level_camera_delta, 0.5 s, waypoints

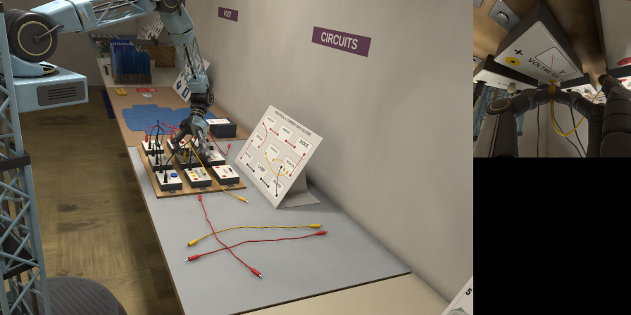R -161 640 1490, -17 71 -68, 96 -5 -28, 4, tips 0 -14 159, 30 94 177, 0 13 161, -30 105 173. Base. Camera 712, 3 39 92, 100 -8 0

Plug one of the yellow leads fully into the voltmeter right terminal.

R501504499500500500496t500517489i500499500m500475483r500503498 B500500500
